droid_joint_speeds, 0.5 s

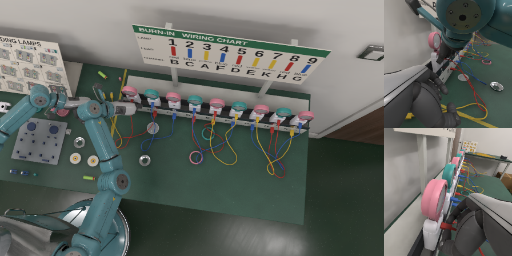R joints 68 4 -40 66 -8 -105 123, 689 -190 133, 52 5 -85, 1 -100 -5, 4, tips 15 33 106, 18 58 109, 6 45 63. L joints 71 8 -49 63 81 -66 7, 579 -56 129, -40 -47 -79, -76 65 0, 12, tips 17 -28 106, 17 -66 108, 6 -44 74. Torso joints 256. Base. Camera 349 -532 1357, 24 6 -97, 26 -97 1

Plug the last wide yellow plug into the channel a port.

[0.00, 0.00, 0.00, 0.00, 0.00, 0.00, 0.00, 0.87, 0.004, -0.006, 0.001, -0.001, 0.014, 0.000, 0.000, -0.002, 0.022, 0.00, 0.00, 0.00, 0.00, 0.00, 0.00, 0.00, 0.88, 0.000, 0.000, 0.000, 0.000, 0.000, 0.000, 0.000, 0.000, 0.000, 0.000, 0.000, 0.000, 0.000]
